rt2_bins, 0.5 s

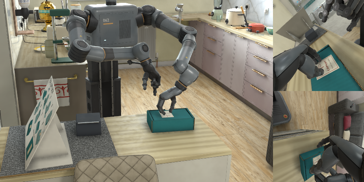R 419 61 1037, 58 -35 -74, -12 85 -50, 50, tips 17 1 124, 28 92 126, 6 44 75, -13 40 66. L 564 71 973, -3 -1 -100, 28 96 -2, 24, tips 16 -25 124, 25 -66 124, 6 -66 125, -14 -67 121. Base. Camera 1988 -835 1686, -84 43 -34, 46 89 0

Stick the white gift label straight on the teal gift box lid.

0 104 95 150 129 128 75 67 128 122 127 128 134 127 128 128 128 128 128 128 126 128 122 128 128 128 193 128 128 128 128 128 128 128 128 128 128 128 128 128 128 128
